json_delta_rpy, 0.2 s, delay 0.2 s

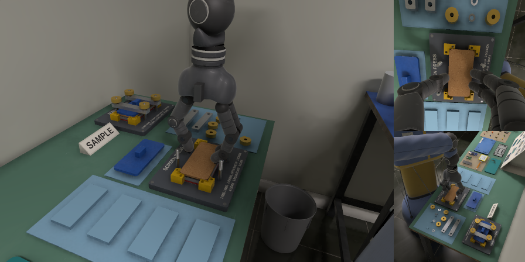R 496 99 860, -1 0 -100, -77 -64 1, 44, tips 0 -34 176, 15 33 178, -15 32 178. Camera 114 341 1157, 75 -44 -50, -49 -87 4

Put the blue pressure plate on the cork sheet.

{"arm": {"position": {"x": 22.7, "y": 27.2, "z": 14.0}, "rotation": {"roll": 0.1, "pitch": -0.2, "yaw": 0.0}}}
